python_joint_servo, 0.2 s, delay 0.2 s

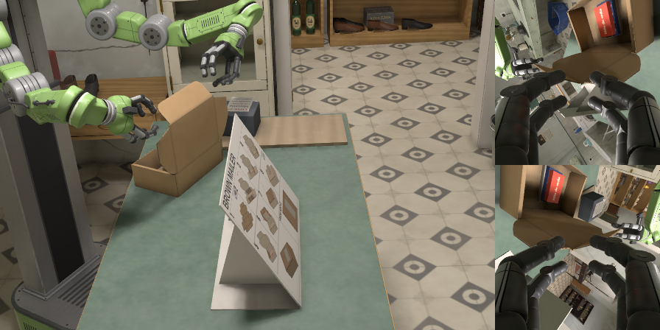R joints 20 19 47 41 128 -153 -42, 582 -162 246, 2 86 -51, -38 48 79, 29, tips 19 -22 146, 18 22 146, -18 22 147, -18 -21 146. L joints 19 16 50 43 125 -150 -44, 578 153 246, 4 -86 -51, 38 49 -79, 28, tips 19 22 146, 18 -22 147, -18 -21 147, -18 22 146. Torso joints 784. Base. Camera 1628 -1308 949, -48 73 -49, 85 52 -6
right.servo_j([0.351, 0.337, 0.820, 0.723, 2.237, -2.670, -0.737])
right.gripper.move(0.029)
right.move_thumb(0.019, -0.022, 0.146)
right.move_index(0.018, 0.022, 0.146)
right.move_middle(-0.018, 0.022, 0.147)
right.move_ring(-0.018, -0.021, 0.146)
left.servo_j([0.340, 0.274, 0.876, 0.747, 2.186, -2.610, -0.764])
left.gripper.move(0.028)
left.move_thumb(0.019, 0.022, 0.146)
left.move_index(0.018, -0.022, 0.147)
left.move_middle(-0.018, -0.021, 0.147)
left.move_ring(-0.018, 0.022, 0.146)
torso.move(0.784)
base.move(0.000, 0.000, 0.000)

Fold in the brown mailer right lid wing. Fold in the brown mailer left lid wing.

right.servo_j([0.295, 0.449, 0.777, 0.660, 2.141, -2.785, -1.201])
right.move_middle(-0.018, 0.023, 0.147)
right.move_ring(-0.018, -0.022, 0.146)
left.servo_j([0.286, 0.398, 0.780, 0.750, 2.133, -2.760, -1.163])
left.move_middle(-0.018, -0.022, 0.146)
left.move_ring(-0.018, 0.023, 0.146)
torso.move(0.792)
